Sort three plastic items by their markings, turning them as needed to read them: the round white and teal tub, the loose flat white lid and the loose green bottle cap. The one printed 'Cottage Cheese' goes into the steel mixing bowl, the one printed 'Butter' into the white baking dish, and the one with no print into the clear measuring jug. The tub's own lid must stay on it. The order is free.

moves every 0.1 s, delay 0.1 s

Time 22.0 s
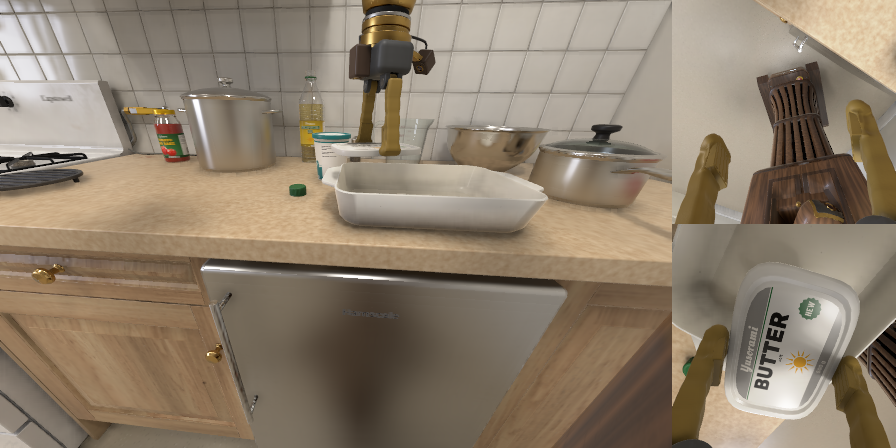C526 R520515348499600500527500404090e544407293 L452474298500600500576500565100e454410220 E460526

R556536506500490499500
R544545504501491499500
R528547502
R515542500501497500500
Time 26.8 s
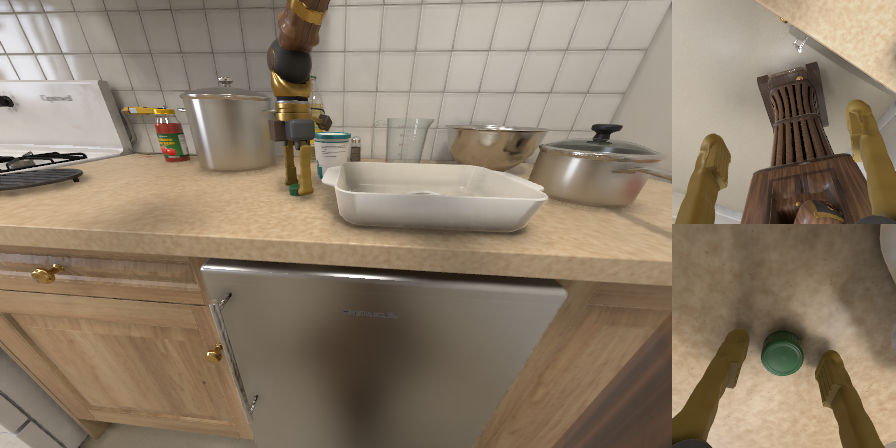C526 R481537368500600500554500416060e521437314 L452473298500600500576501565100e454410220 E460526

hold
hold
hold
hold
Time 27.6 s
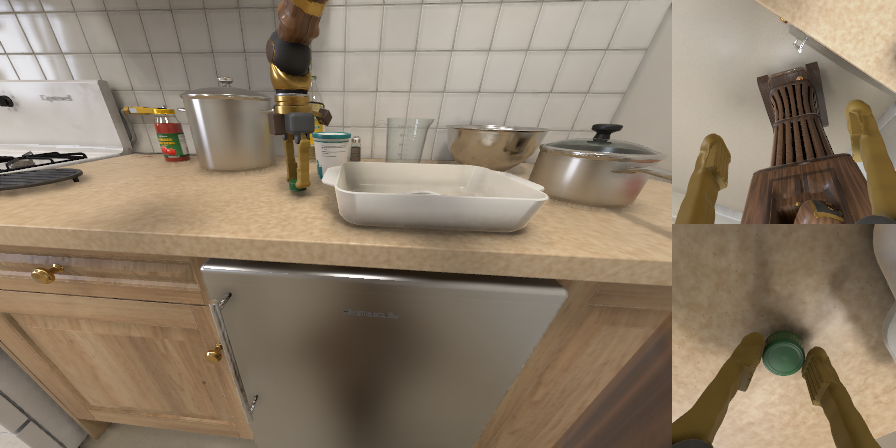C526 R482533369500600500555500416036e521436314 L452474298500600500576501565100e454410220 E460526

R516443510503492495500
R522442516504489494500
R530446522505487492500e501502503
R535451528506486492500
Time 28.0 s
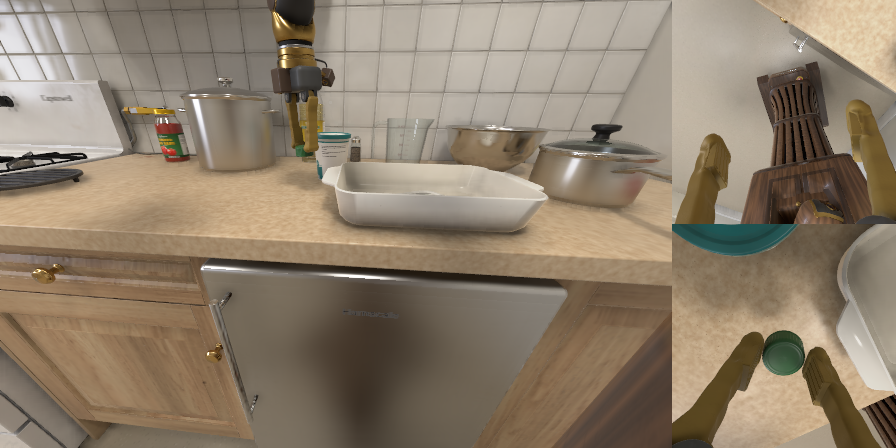C526 R486515373505600504563500422036e525428310 L452474298500600500576501565100e454410220 E460526

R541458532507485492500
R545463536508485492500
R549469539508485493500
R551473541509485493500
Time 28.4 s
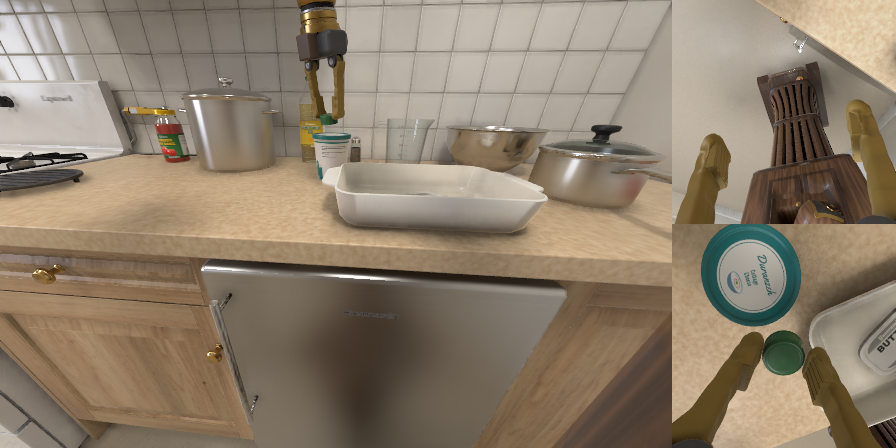C526 R499502385512598513575500434036e531425310 L452474298500600500576501565100e454410220 E460526

R553479543509485493500
R554482544510485494500
R554486544510484494500
R554488544510484494500
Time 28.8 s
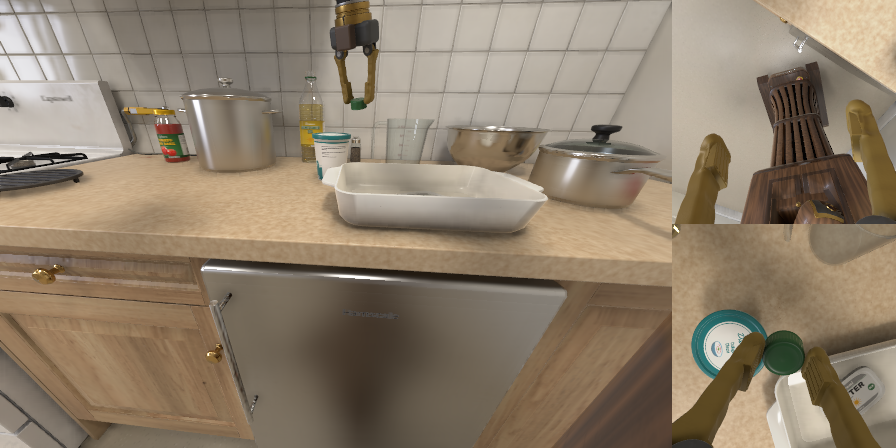C526 R516495400515596525586500448035e539425314 L452474298500600500576500565100e454410220 E460526

R554491544510484495500
R554493544510485495500
R555495544511485496500
R554497544511485496500
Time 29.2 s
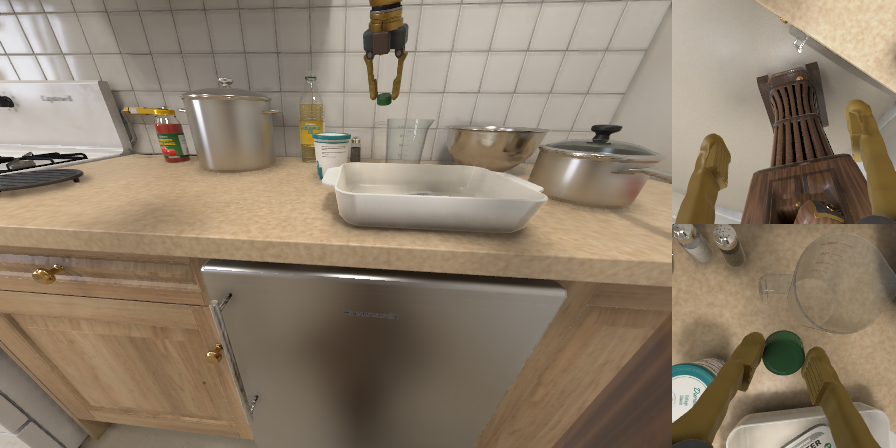C526 R533492416514591538594500465035e549428319 L452474298500600500576500565100e454410220 E460526

R552500542509487497500
R549503537507490498500
R539508526505494499500
R527512514
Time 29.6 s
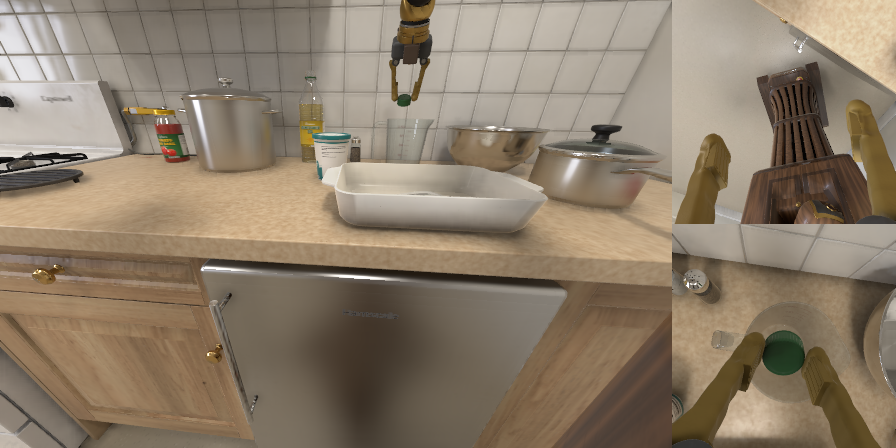C526 R549492431511587547598499479035e558438326 L452474298500600500576500565100e454410220 E460526

R515510503
hold
hold
hold
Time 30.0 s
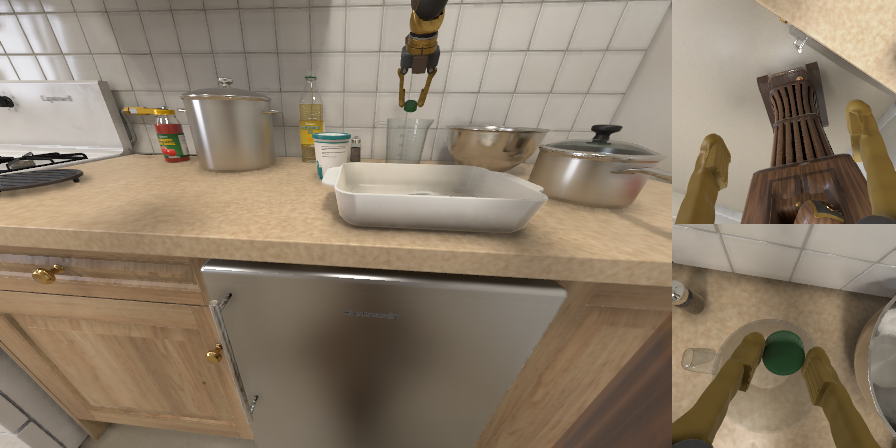C526 R554495436510586549598500481035e560445330 L452474298500600500576500565100e454410220 E460526

R501500491
hold
hold
R500508491499500500500
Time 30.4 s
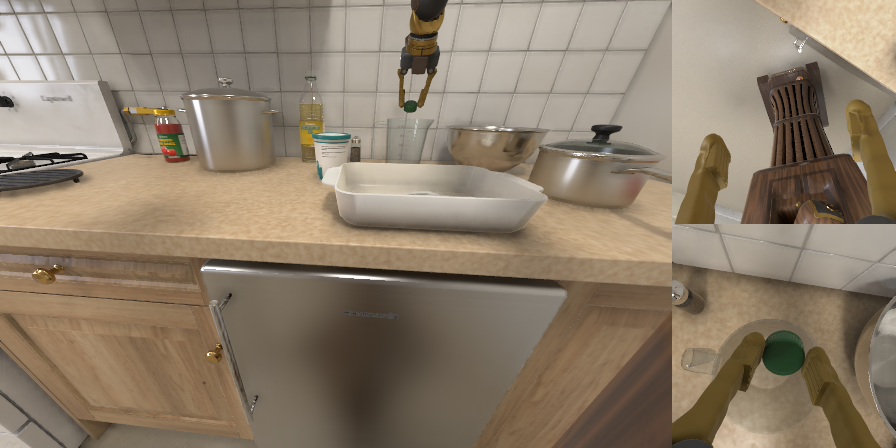C526 R554495435510586550598500480035e560445330 L452474298500600500576501565100e454410220 E460526

R500518490497500501500
R500531490496500501500
R500539490495500501500
R500539490496500501500
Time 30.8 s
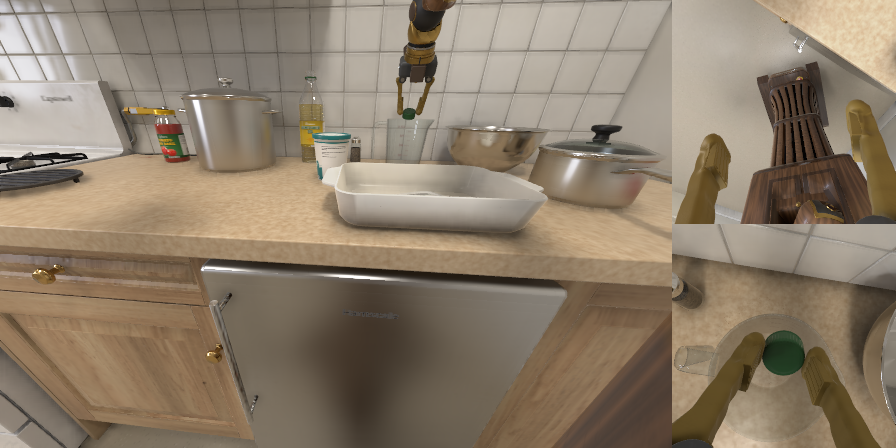C526 R554502435509588546598500481035e560448331 L452474298500600500576501565100e454410220 E460526

R501534490
R502528490
R502524490
R502520491501500500500
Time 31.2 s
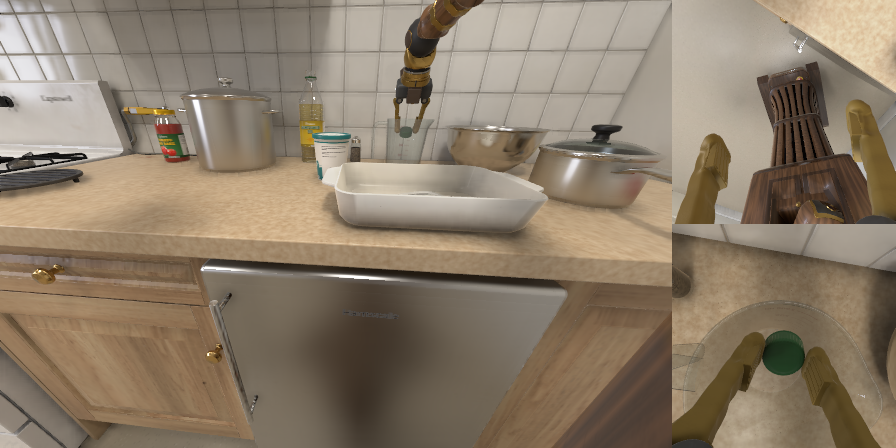C526 R553514435509590544598500481035e559454333 L452474298500600500576501565100e454410220 E460526

R501518492
R502515492
R502512492
hold
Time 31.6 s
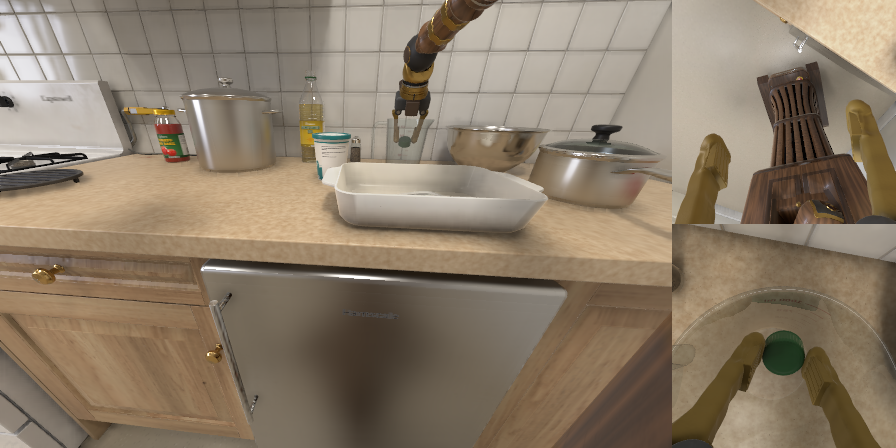C526 R553520435509589544598500481035e560456333 L452474298500600500576501565100e454410220 E460526

hold
R501499492
hold
hold
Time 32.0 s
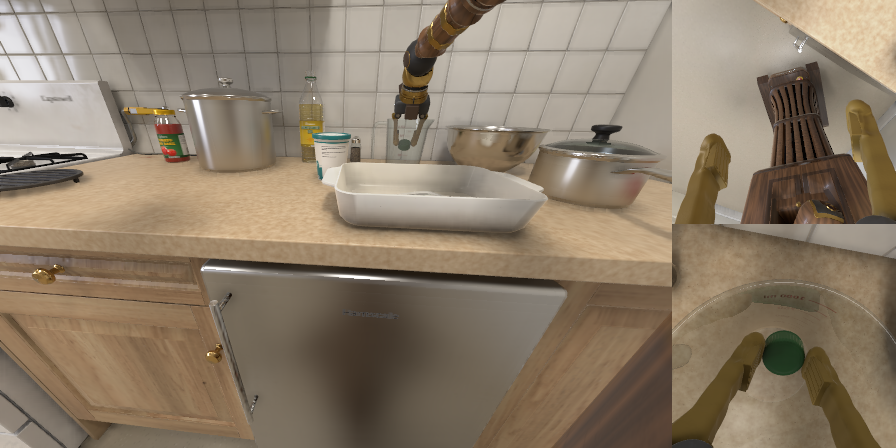C526 R553522435509589544598500481035e560457334 L452474298500600500576501565100e454410220 E460526

hold
hold
R501498491
hold
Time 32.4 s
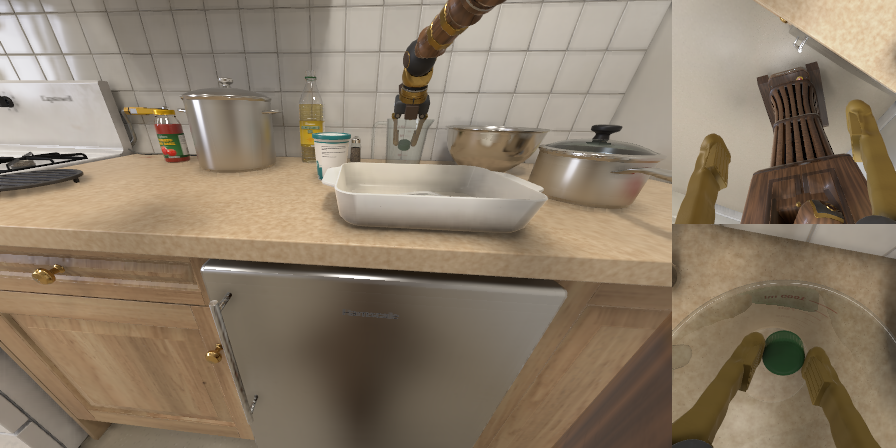C526 R553522435509589544598500481035e560457334 L452474298500600500576501565100e454410220 E460526

hold
hold
R501498492501500500510
R501498492501500500508
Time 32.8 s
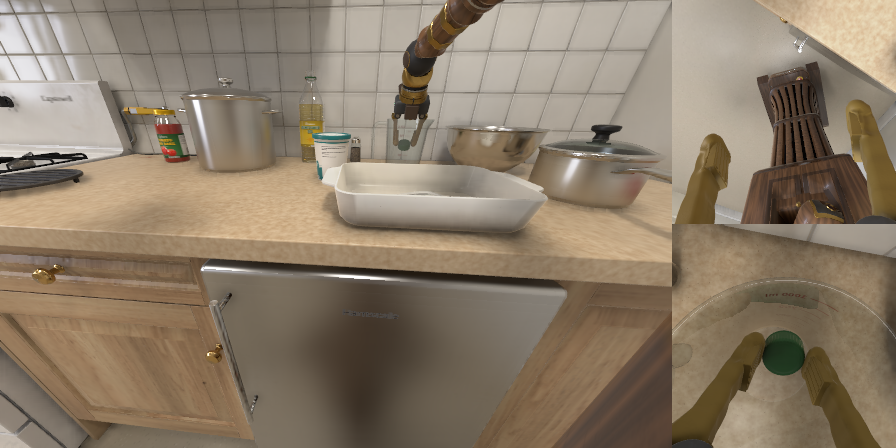C526 R553522435509589544598500481035e560456334 L452474298500600500576501565100e454410220 E460526

hold
hold
R502498492
hold
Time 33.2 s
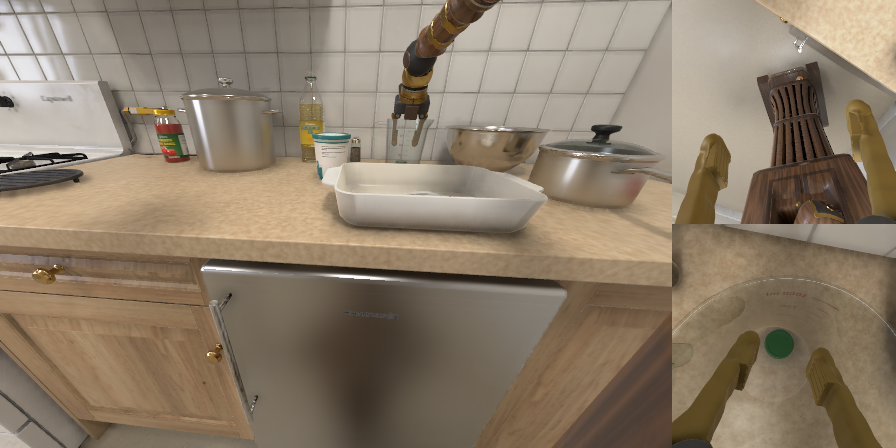C526 R553522435508589544598500481043e560456333 L452474298500600500576501565100e454410220 E460526

hold
hold
hold
hold
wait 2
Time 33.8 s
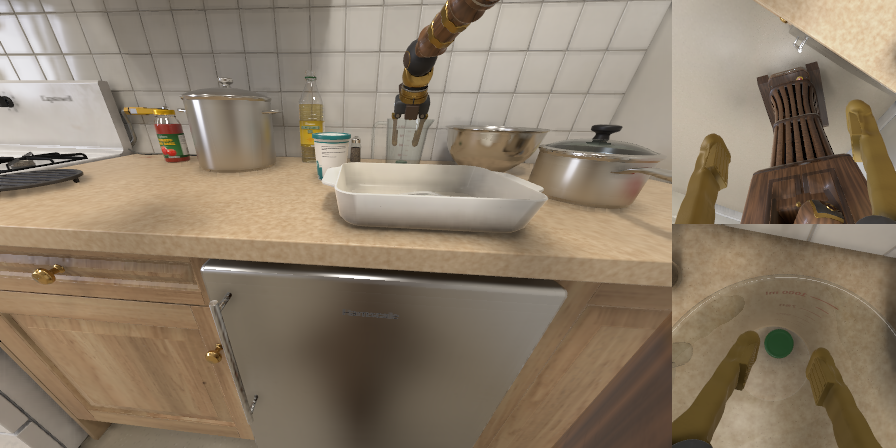C526 R553522435508589544598500481043e560455333 L452474298500600500576501565100e454410220 E460526

hold
R501489492
R501479491
R500468490
R500460488
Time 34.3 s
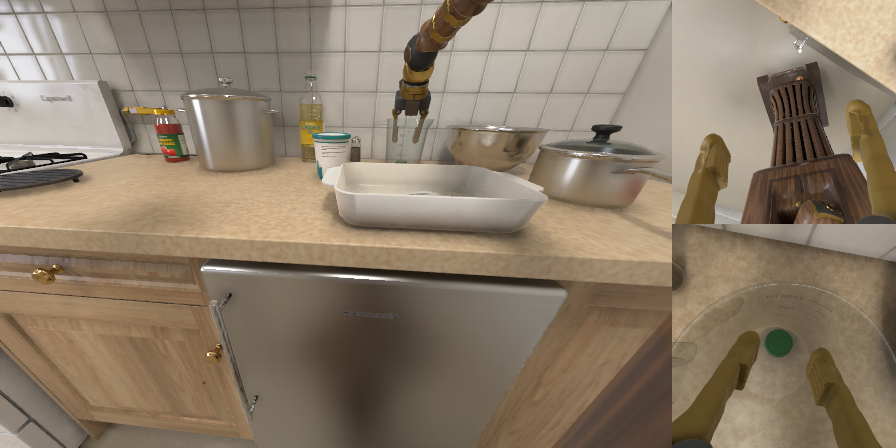C526 R553518434508589545598501481043e560454333 L452474298500600500576501565100e454410220 E460526

R500451486
R498446484500500499540
R489449479502498499540
R478459472503496499540
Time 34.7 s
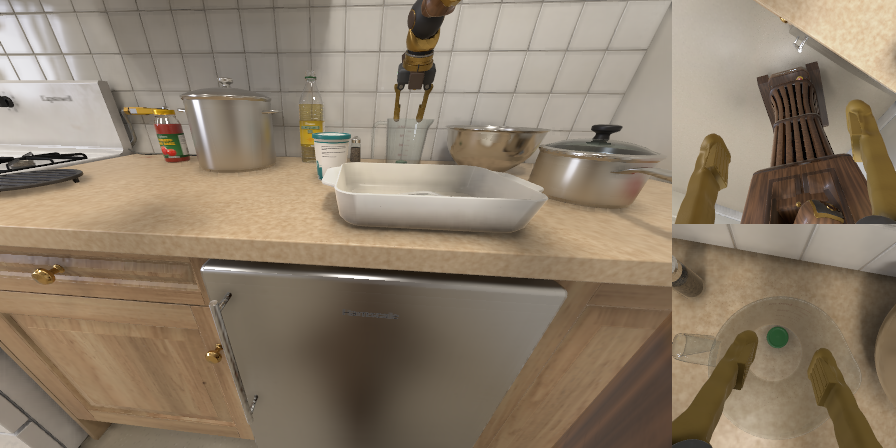C526 R552502432508589545598500481053e561446330 L452474298500600500576501565100e454410220 E460526

R465474463505493499538
R457487457507491499500
R452499454508489499500
R450507453508488499500e465475478
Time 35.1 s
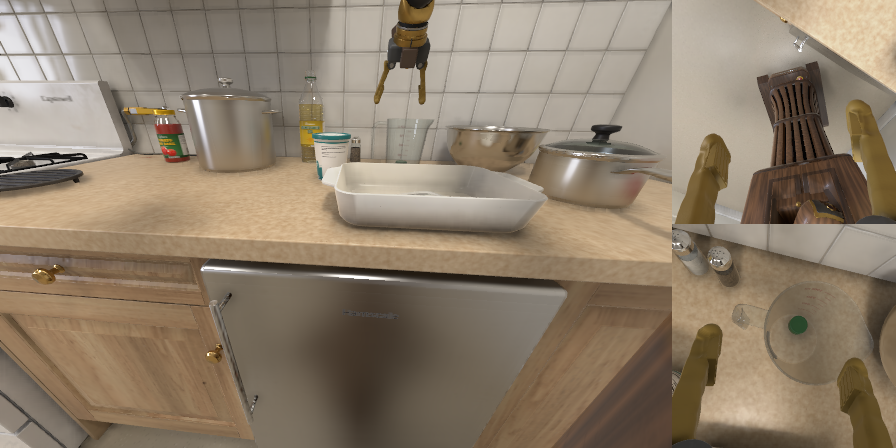C526 R540494421505586551599500489100e561429320 L452474298500600499576501565100e454410220 E460526

R449512453507488499500
R448514453507488500500
R448515454507488500500
R449515454507488501500
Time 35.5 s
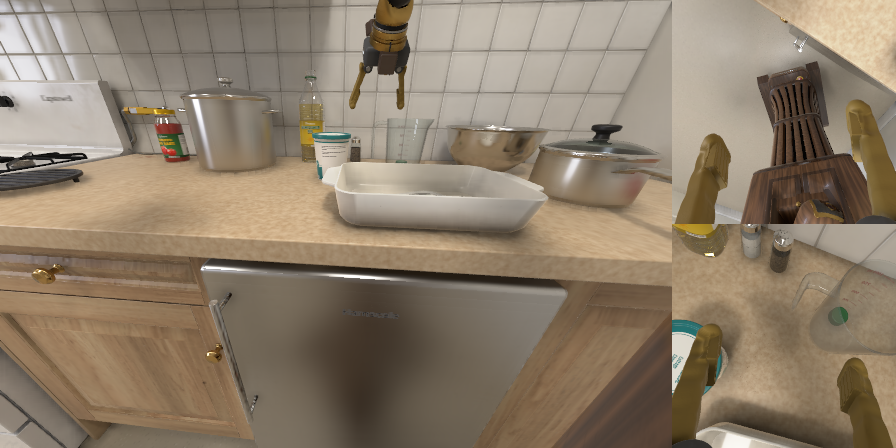C526 R523498406498581559600500503100e551417309 L452474298500600499576501565100e454410220 E460526

R450515455507489501500
R453515457506490501500
R461513464
R472509473502496500500
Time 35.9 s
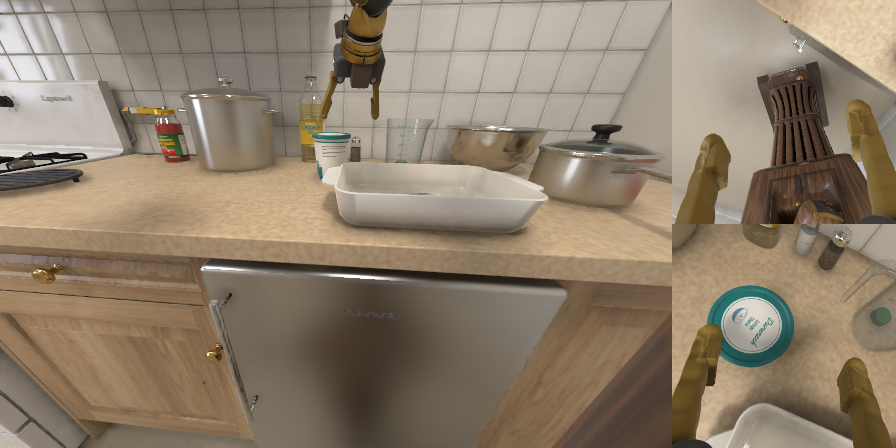C526 R507503392490576565599500515100e534413297 L452474298500600500576501565100e454410220 E460526

R484505484
hold
hold
hold
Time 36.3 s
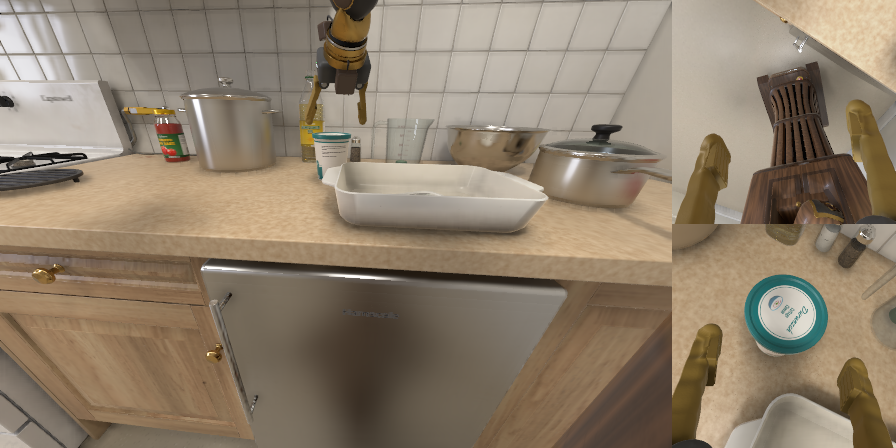C526 R501505387489575565599500517100e525413292 L452474298500600500576501565100e454410220 E460526

hold
hold
R500509501
R500521505
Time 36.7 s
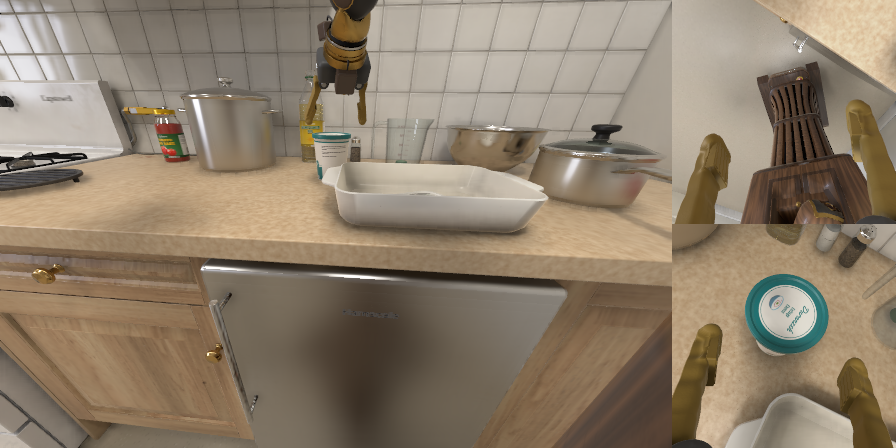C526 R501505387489575565599500517100e526413292 L452474298500600500576501565100e454410220 E460526

R499538511499499500500
R498548516
R498548520
R498541522
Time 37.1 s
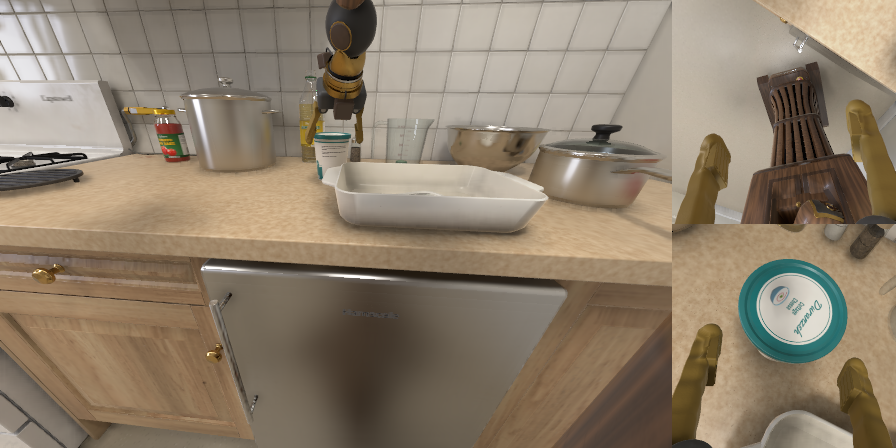C526 R500518391489576564598500518100e521420298 L452474298500600500576501565100e454410220 E460526

R497533522
R497527520
R498521516
R499516512
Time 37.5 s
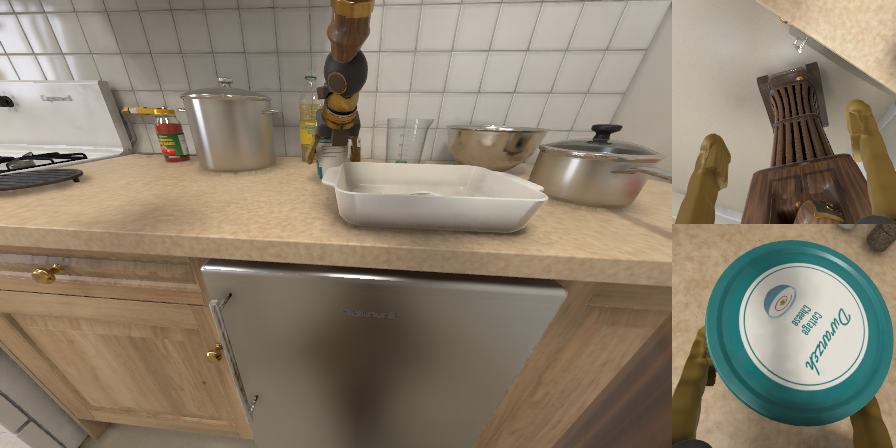C526 R499529399489576564598500518100e517431307 L452474298500600500576500565100e454410220 E460526

R499509506
R500504502
hold
R501500498500500501470
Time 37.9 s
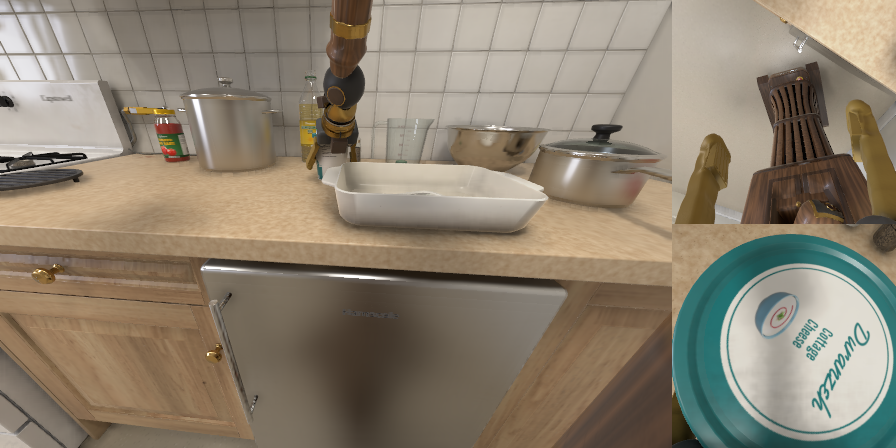C526 R498532402489576564598500518100e517435310 L452474298500600500576501565100e454410220 E460526

hold
hold
hold
hold
